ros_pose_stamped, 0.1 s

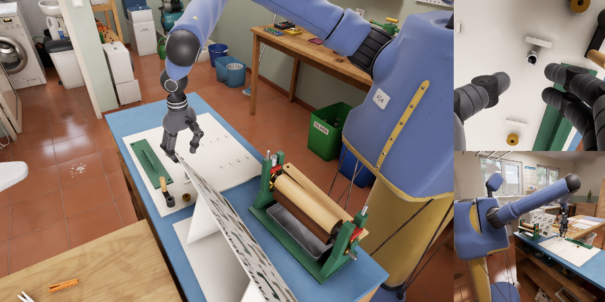R 768 -180 993, -1 -1 -100, 91 42 -2, 37, tips 0 -33 177, 15 26 178, -15 26 178. Base. Camera 831 579 1595, -21 -75 -62, -96 27 0
pose: {position: {x: 0.7678, y: -0.1795, z: 0.9930}, orientation: {x: -0.538, y: -0.843, z: 0.008, w: 0.003}}
gripper: {position: 0.0367}
thumb: {thumb_x: 0.0000, thumb_y: -0.0332, thumb_z: 0.1768}
index: {index_x: 0.0152, index_y: 0.0260, index_z: 0.1780}
middle: {middle_x: -0.0152, middle_y: 0.0259, middle_z: 0.1780}
base: {forward: 0.0000, left: 0.0000, turn_left: 0.000}

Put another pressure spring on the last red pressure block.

pose: {position: {x: 0.7679, y: -0.1785, z: 0.9883}, orientation: {x: -0.541, y: -0.841, z: 0.006, w: 0.000}}
gripper: {position: 0.0320}
thumb: {thumb_x: 0.0000, thumb_y: -0.0288, thumb_z: 0.1762}
index: {index_x: 0.0152, index_y: 0.0243, index_z: 0.1775}
middle: {middle_x: -0.0152, middle_y: 0.0243, middle_z: 0.1775}
base: {forward: 0.0000, left: 0.0001, turn_left: 0.000}
